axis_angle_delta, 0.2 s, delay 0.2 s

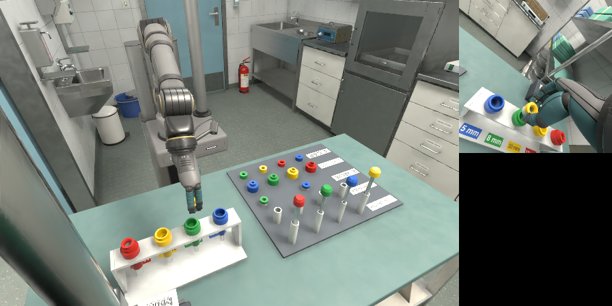R 587 -67 195, 0 1 -100, 97 -23 0, 21, tips 13 21 105, 17 55 105, 3 55 105. Base. Camera 972 -144 595, -75 32 -58, 41 91 -3

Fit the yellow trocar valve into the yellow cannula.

position: 0.5 -8.4 -2.2; rotation: -0.05 -0.01 -1.00 8.5; gripper: 0.6; thumb: 0.0 0.5 -0.1; index: 0.0 -0.3 0.0; middle: 0.0 -0.1 0.0
base: 0.0 0.0 0.0
